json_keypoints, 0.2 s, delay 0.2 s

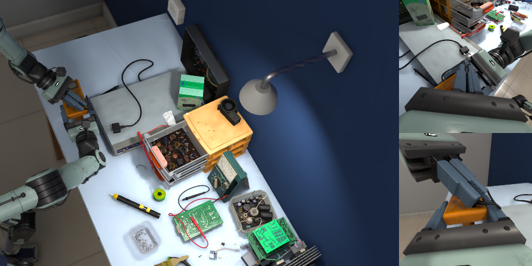R 293 344 76, -26 96 -2, 96 26 12, 75. L 313 319 116, 74 -36 -57, -49 -87 -9, 7. Camera 426 -664 1654, 15 49 -86, 99 -10 12
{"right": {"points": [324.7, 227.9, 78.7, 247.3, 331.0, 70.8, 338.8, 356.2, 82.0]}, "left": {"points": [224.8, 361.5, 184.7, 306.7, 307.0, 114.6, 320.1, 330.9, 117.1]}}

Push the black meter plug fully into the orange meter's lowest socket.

{"right": {"points": [325.2, 229.2, 91.2, 252.3, 333.5, 84.8, 333.9, 356.2, 96.6]}, "left": {"points": [225.2, 360.9, 194.3, 307.7, 311.0, 122.2, 317.4, 328.4, 124.0]}}
